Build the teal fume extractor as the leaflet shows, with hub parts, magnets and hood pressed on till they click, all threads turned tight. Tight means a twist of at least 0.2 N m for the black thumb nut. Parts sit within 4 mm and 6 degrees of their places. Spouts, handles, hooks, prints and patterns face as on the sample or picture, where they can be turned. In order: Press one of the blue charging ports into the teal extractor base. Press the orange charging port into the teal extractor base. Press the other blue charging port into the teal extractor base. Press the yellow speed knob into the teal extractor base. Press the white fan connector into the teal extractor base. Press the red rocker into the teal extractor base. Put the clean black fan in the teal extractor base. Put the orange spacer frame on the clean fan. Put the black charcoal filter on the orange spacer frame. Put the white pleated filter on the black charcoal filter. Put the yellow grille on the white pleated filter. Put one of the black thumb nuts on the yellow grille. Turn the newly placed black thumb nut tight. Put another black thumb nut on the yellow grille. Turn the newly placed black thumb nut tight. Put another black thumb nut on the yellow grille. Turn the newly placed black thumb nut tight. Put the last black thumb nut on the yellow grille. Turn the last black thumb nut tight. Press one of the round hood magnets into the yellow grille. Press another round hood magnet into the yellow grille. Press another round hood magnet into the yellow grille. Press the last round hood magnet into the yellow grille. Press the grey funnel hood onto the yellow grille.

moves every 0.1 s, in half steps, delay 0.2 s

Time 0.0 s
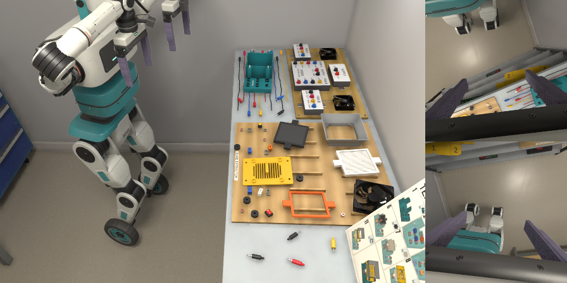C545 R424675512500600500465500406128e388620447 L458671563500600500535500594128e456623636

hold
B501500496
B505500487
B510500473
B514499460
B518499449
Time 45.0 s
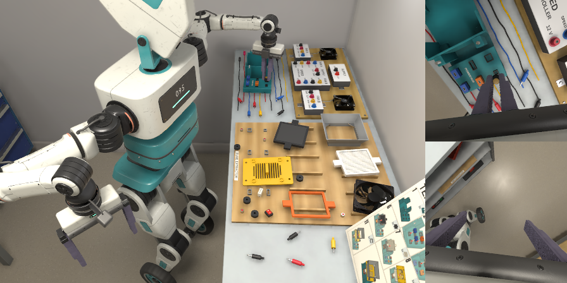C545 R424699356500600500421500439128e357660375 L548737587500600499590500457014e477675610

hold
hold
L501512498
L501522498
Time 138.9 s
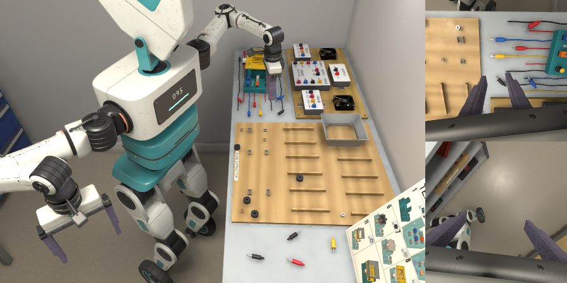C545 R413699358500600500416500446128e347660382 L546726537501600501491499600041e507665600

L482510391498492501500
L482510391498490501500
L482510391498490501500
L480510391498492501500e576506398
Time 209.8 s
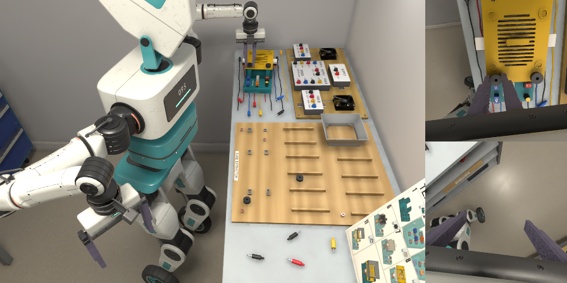C545 R435699356500600500427500432128e367661369 L530731610500600500599500485023e455664612

L502500499500612500510e498504501
L502500499500612500500
L502500499500602500500
L502498499500564500500
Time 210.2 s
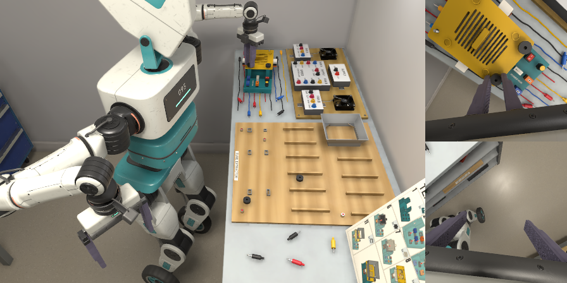C545 R435699356500600500427500432128e367661369 L530731610500600500556500417023e456666613

L502498499499524498500
hold
hold
hold
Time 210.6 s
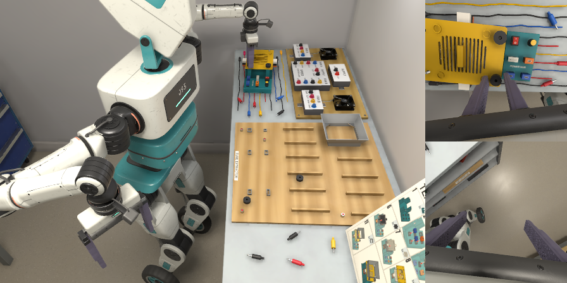C545 R435699356500600500427500432128e367661369 L531731610500600500509500400033e455665613

hold
L500500500500454500500e500502500
L500500500500410500500
L500500500500394500500e500500500
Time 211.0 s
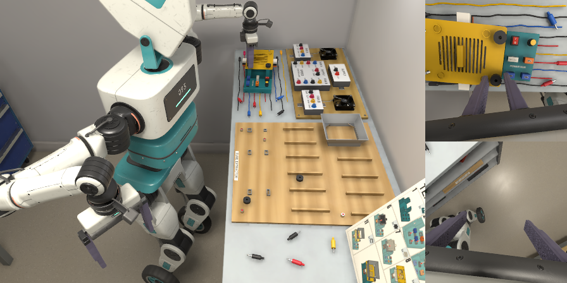C545 R435699356500600500427500432128e367661369 L531731610500600500513500401033e455665612

L500500500500394500500
L500500500500394500500e504502501
L500500500500392500500
L500502500500392500500
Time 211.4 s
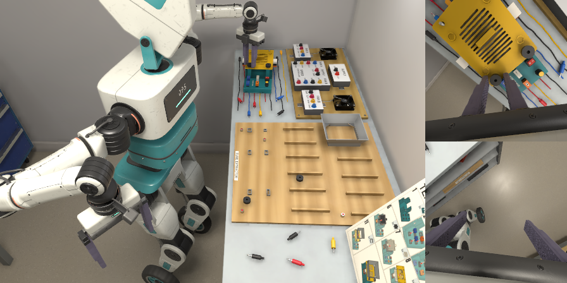C545 R435699356500600500427500432128e367661369 L531731610500600500580500440033e455665612

L498502501500394500500e500502500
L500500500500394500500
L500500500500392500500
L500500500500392500500e500498500
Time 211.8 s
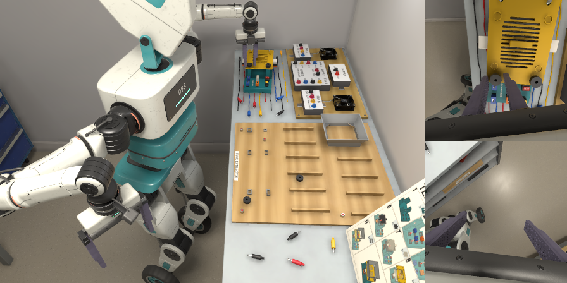C545 R435700356500600500427500432128e367661369 L531731610500600500599500516033e455665613

L500500500500394500500
L500498500500394500500
L500498500500394500500e500496500
L500500500500394500500
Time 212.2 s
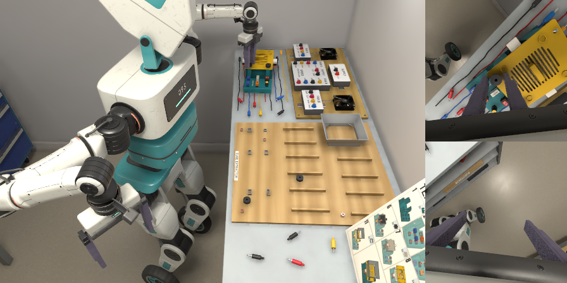C545 R435699356500600500427500432128e367661369 L530731610500600500557500582033e455665612

L500502500500392500500e498504501
L500500500500392500500
L500500500500394500500
L500500500500394500500e500498500
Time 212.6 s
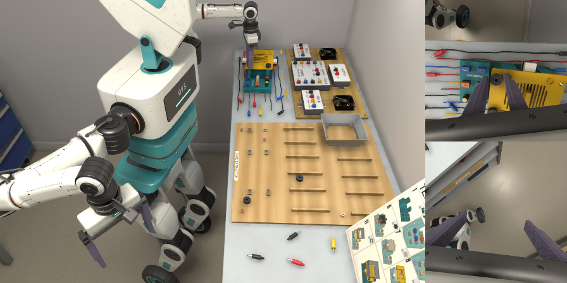C545 R435699356500600500427500432128e367661369 L530731610500600500480500598033e456664612

L502500499499392498483
L500500500499392498500
L500500500500402500500e500498500
L502500499500440500500
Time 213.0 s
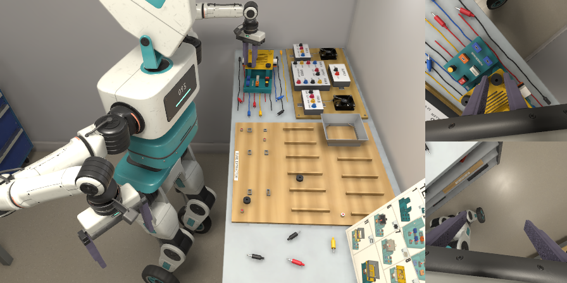C545 R435699356500600500427500432128e367661369 L531731610500600500415500553033e455663612

L500500500500488500500
L500500500500544500500
L500500500500586500490e500504500
L502500499500604500500
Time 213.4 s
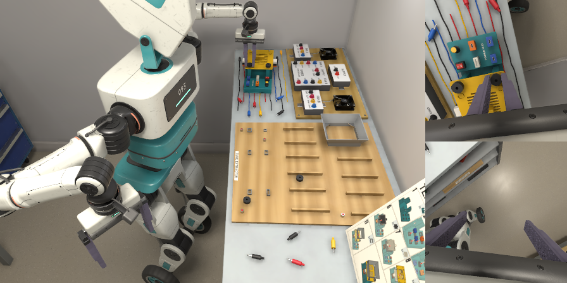C545 R435699356500600500427500432128e367661369 L530731610500600500403500526023e455663612

L502500499500606500500
L502500499500606500500e504506501
L500500500500606500500
L500500500500606500500
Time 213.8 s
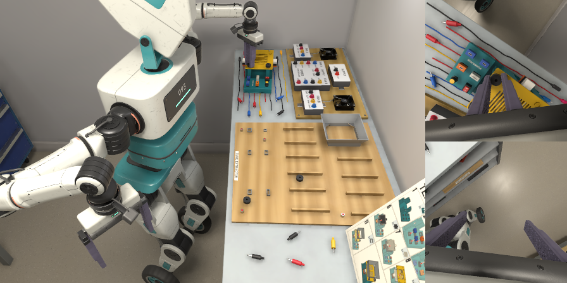C545 R435699356500600500427500432128e367661369 L530731610500600500448500585023e455663612

L502500499500606500500e500502500
L502500499500606500500
L502500499500606500500e504508501
L502500499500606500500
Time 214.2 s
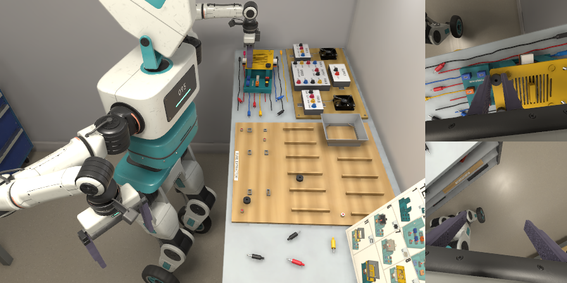C545 R435700356500600500427500432128e367661369 L530731610500600500525500597023e455664612

L502500499500606500500
L502500499500606500500e498506501
L502500499500606500500
L502500499500606500500
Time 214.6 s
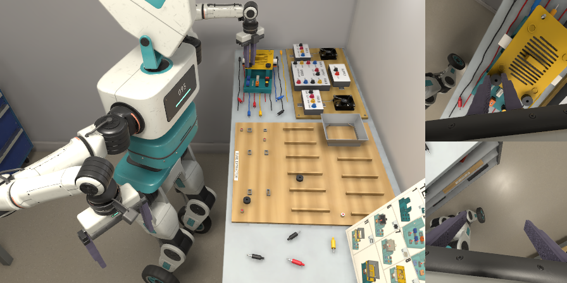C545 R435699356500600500427500432128e367661369 L530731610500600500587500550023e456664612

L502500499500606500500e498504501
L500500500500606500500
L500500500500600500500
L502500499500562500500
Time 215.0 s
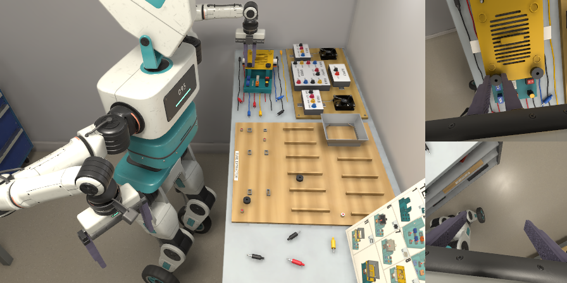C545 R435699356500600500427500432128e367661369 L530731610500600500596500473023e456665613

L502500499500522500500
hold
hold
L500500500500544500500e500508500
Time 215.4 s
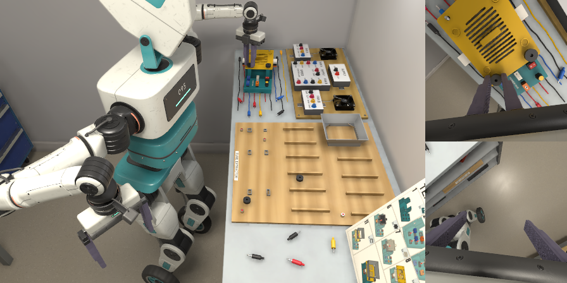C545 R435699356500600500427500432128e367661369 L530731610500600500579500439023e455665613

L500500500500582500500
L500500500500562500500
L500500500500524500500
hold
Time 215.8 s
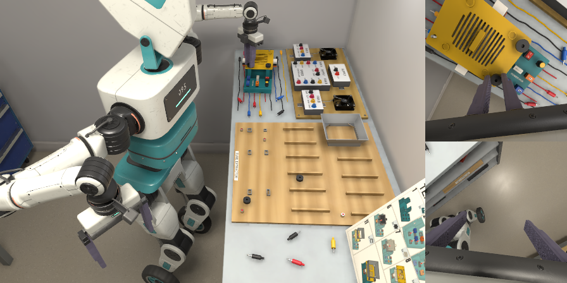C545 R435699356500600500427500432128e367661369 L530731610500600500554500416023e455666613

hold
L499500498500504500513
hold
hold
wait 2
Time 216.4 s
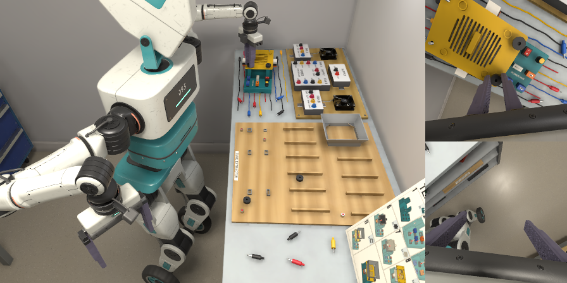C545 R435699356500600500427500432128e367661369 L530731610500600500550500413023e455665612

L501500502
hold
hold
hold
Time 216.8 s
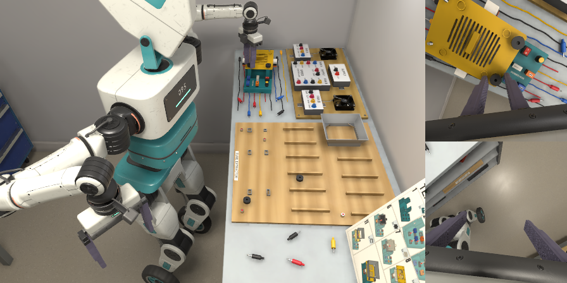C545 R435699356500600500427500432128e367661369 L530731610500600500549500413036e455665612

L500486500
L500472494500498500500
L507466467500494500500
L513470436500490500505
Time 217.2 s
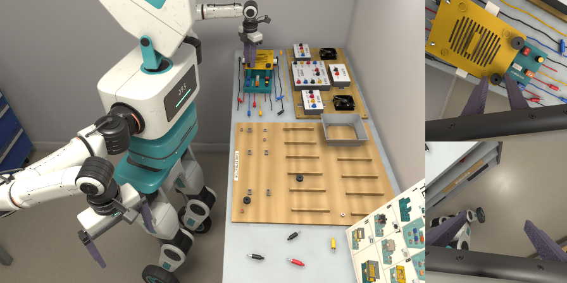C545 R435699356500600500427500432128e367661369 L531729610500600500549500413036e455665612

L519486410500484500500e536504504
L521502397498482501500e549508505
L522510392498482501500
L522512392498480501500
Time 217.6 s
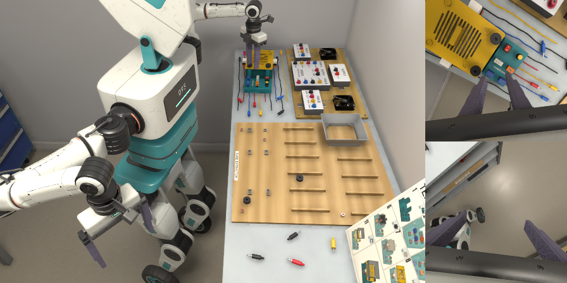C545 R435699356500600500427500432128e367661369 L534724595500600501557500418041e460665613

L522510390498480501500
L522508390500482500500
L522510392500482500500
L522512392498480501500
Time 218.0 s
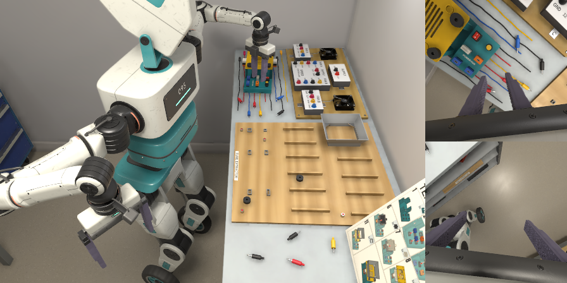C545 R435699356500600500427500432128e367660369 L538727571500600500568500427041e474665613

L522510390498480499500
L522510390498480499500
L522510392498480501500
L522510392500480500500
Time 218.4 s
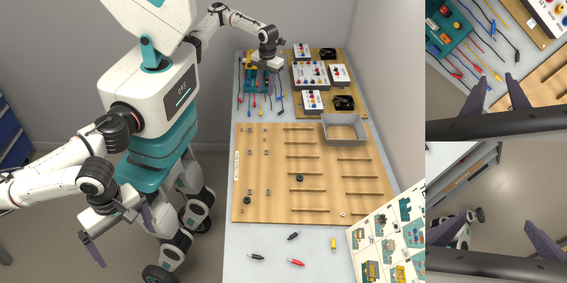C545 R435699356500600500427500432128e367660369 L543729547500600500578500437041e496665608

L522510392500480500500
L524510392498482499500
L524510392498482499500
L522510390500480500500e574506413
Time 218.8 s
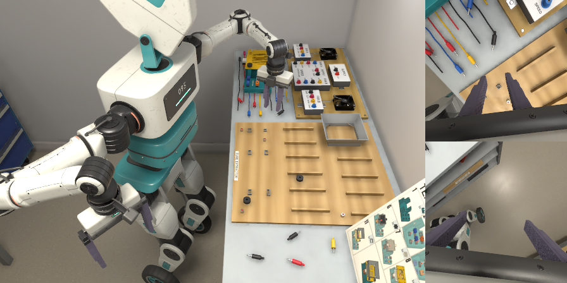C545 R435699356500600500427500432128e367660369 L548731523499600501586501449041e519669595

L522510390500480500500
L522508392499482498500
L520510393498482499500
L520512393498482499500
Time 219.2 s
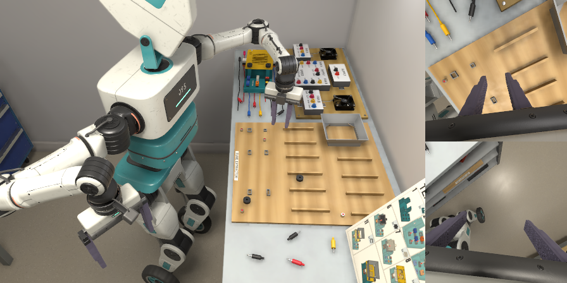C545 R435700356500600500427500432128e367661369 L553733499499600501593501462041e535671575

L522510392498482499500
L524510392499482498500e521502397
L524510392499480498500e514498392
L522510392498482499500e506498393
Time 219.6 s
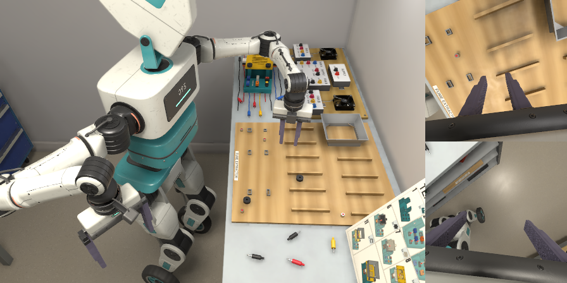C545 R435699356500600500427500432128e367661369 L558736476499600500597501476041e544673552

L520512399498484499500
L519514412498484499500
L515518440499490498500
L509520471499496498500
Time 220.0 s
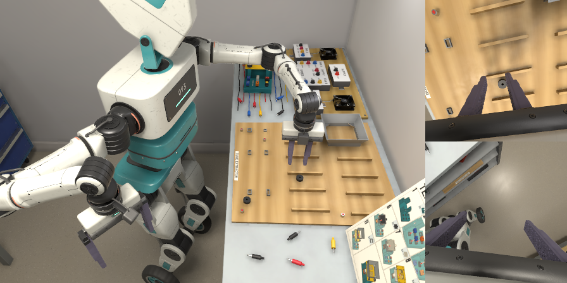C545 R435699356500600500427500432128e367661369 L562738453499600501599501489041e545673528

L504514491498498499500
hold
L502500499
hold
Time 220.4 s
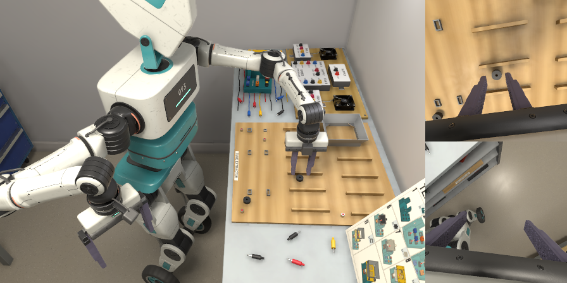C545 R435699356500600500427500432128e367661369 L563742447500600500600500493041e544675519

hold
L500508500
L501518502
L502528501
L502532499
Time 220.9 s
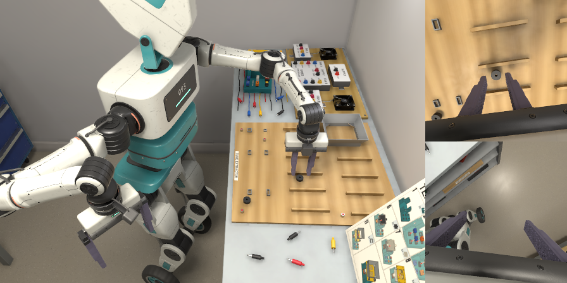C545 R435699356500600500427500432128e367661369 L563743447500600500600500493041e544675519

L499528498
L500518500
L500510500
hold
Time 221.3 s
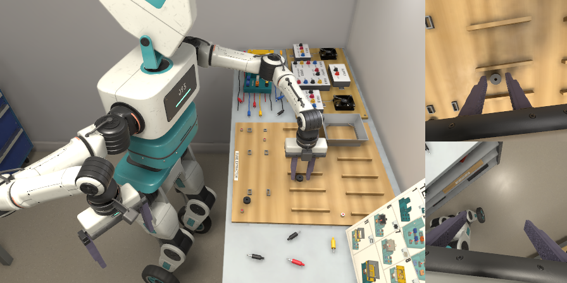C545 R435699356500600500427500432128e367661369 L564749447500600500600500493041e543678519

hold
L500500500500500500477
hold
hold
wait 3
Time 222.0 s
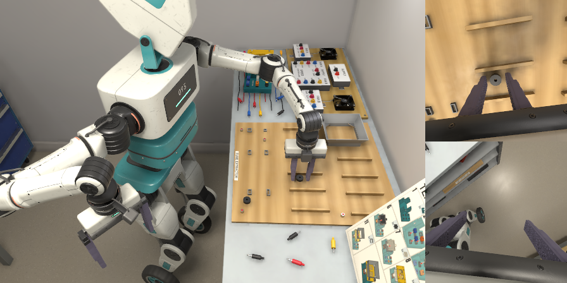C545 R435699356500600500427500432128e367661369 L564750447500600500600500493041e543679519

hold
L500500500500500500492
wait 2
L500486500
L499468502500498500500
L498448521500486500500
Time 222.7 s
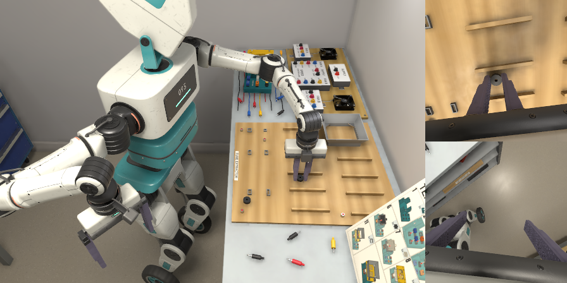C545 R435699356500600500427500432128e367661369 L564749447500600500600500493024e543679519

L494440545501470502500
L490454575501450502500e512474580
L486476599501436502500e507486602
L485486612501428502500
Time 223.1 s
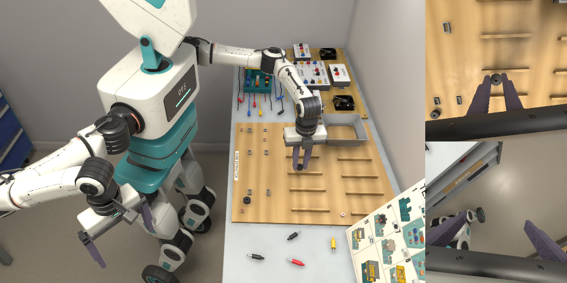C545 R435699356500600500427500432128e367661369 L563738453500600499600500509024e545675525

L484492614501426502500
L483492612502426501500
L483492612503426503500
L485492612501424502500
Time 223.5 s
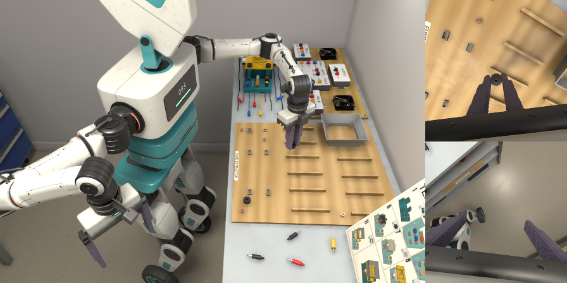C545 R435699356500600500427500432128e367661369 L560735477501600499581500559024e544673549

L484494614501424502500
L483492612501426502500e449486599
L485492612501426502500
L485490612502426501500
